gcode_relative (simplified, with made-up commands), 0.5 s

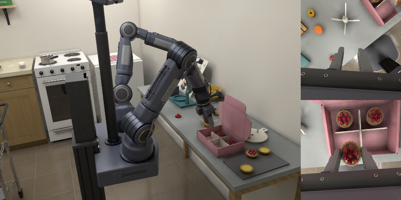R 463 -39 123, 26 2 -97, 8 -100 0, 43. L 455 187 242, 16 -14 -98, -64 -77 0, 30. Base. Camera -111 -1188 786, 21 90 -38, 97 -25 -5

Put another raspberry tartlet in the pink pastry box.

T1 G91 G1 X7.3 Y10.6 Z-19.5 A0.0 B0.0 C0.0 S41.3
T2 G91 G1 X-0.1 Y-0.4 Z0.1
